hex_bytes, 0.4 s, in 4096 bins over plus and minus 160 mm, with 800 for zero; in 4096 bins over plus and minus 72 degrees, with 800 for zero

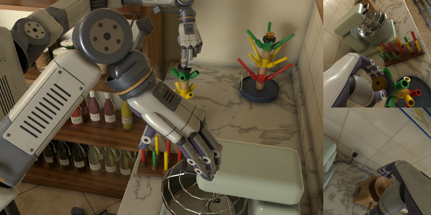R 21 414 394, 0 100 0, 93 0 -36, 96, tips 15 -12 123, 21 106 124, 4 106 125, -13 107 122, -28 104 102. L 78 675 1094, 0 100 0, -14 0 99, 25, tips 15 -26 124, 24 -67 125, 6 -66 124, -11 -43 56, -22 -42 51. Base. Camera 969, -1 63 78, 100 1 0

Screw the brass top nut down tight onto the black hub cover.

8008008008008008000008008008008008008008008008008008008008008008008008008008087FF7B1DF47FA8A182C80D7A18178007D180D800800800800800800800800800
